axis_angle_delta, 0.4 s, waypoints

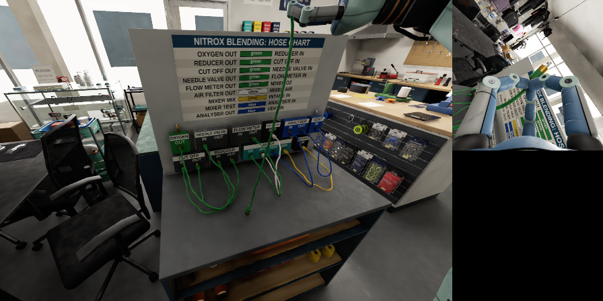R 423 -45 638, 60 80 7, 67 -54 51, 1, tips 0 -5 134, 6 6 129, -7 11 134. Base. Head -17 32. Camera 69 183 562, 81 -25 -53, -30 -95 0

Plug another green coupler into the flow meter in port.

position: -0.4 -8.3 -10.1; rotation: -0.61 0.62 -0.49 25.0; gripper: 1.4; thumb: 0.0 2.0 -1.8; index: -1.6 -1.1 -1.5; middle: 2.2 -1.9 -2.6
base: 0.0 0.0 0.0
